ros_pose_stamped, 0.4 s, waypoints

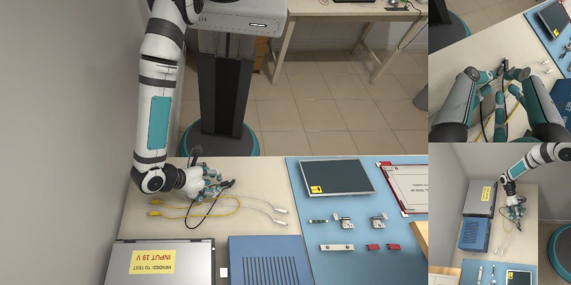R 595 71 861, -37 57 -73, 92 32 -22, 34, tips 0 -25 147, 24 -8 147, 15 20 147, -14 20 146, -24 -8 146. Base. Camera 878 130 1525, -55 -11 -82, -20 98 0
pose: {position: {x: 0.5946, y: 0.0711, z: 0.8613}, orientation: {x: -0.570, y: -0.735, z: -0.122, w: 0.346}}
gripper: {position: 0.0336}
thumb: {thumb_x: 0.0000, thumb_y: -0.0247, thumb_z: 0.1468}
index: {index_x: 0.0239, index_y: -0.0076, index_z: 0.1467}
middle: {middle_x: 0.0147, middle_y: 0.0200, middle_z: 0.1465}
ring: {ring_x: -0.0144, ring_y: 0.0202, ring_z: 0.1465}
little: {little_x: -0.0235, little_y: -0.0078, little_z: 0.1464}
base: {forward: 0.0000, left: 0.0000, turn_left: 0.000}

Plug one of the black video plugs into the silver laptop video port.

pose: {position: {x: 0.5841, y: 0.0863, z: 0.8523}, orientation: {x: -0.571, y: -0.735, z: -0.120, w: 0.345}}
gripper: {position: 0.0334}
thumb: {thumb_x: 0.0000, thumb_y: -0.0254, thumb_z: 0.1469}
index: {index_x: 0.0241, index_y: -0.0077, index_z: 0.1466}
middle: {middle_x: 0.0152, middle_y: 0.0206, middle_z: 0.1466}
ring: {ring_x: -0.0143, ring_y: 0.0206, ring_z: 0.1466}
little: {little_x: -0.0228, little_y: -0.0074, little_z: 0.1465}
base: {forward: -0.0006, left: 0.0007, turn_left: 0.000}
